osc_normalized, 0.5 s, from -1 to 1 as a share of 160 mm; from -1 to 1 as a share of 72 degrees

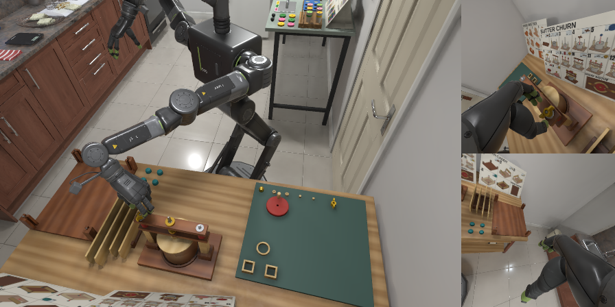R 273 -320 436, 0 0 -100, 100 0 0, 96, tips 15 -12 123, 21 106 124, 4 106 125, -13 107 122, -28 104 102. L 621 295 264, 0 0 -100, 33 -94 0, 40, tips 15 -19 124, 23 -74 125, 6 -74 126, -10 -40 66, -21 -39 60. Base. Camera 696 861 1042, -42 -52 -74, -74 67 -4

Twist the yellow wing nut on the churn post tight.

[0.000, 0.003, 0.001, 0.000, 0.000, 0.000, -1.00, 0.000, 0.000, 0.000, 0.000, 0.000, 0.000, 0.000, 0.000, 0.000, 0.000, 0.000, 0.000, 0.000, 0.000, 0.000, 0.019, 0.003, -0.013, 0.000, 0.001, -0.028, 0.15, 0.000, 0.000, 0.000, 0.000, 0.000, 0.000, 0.000, 0.000, 0.000, 0.000, 0.000, 0.000, 0.000, 0.000, 0.000, 0.000, 0.000, 0.000]
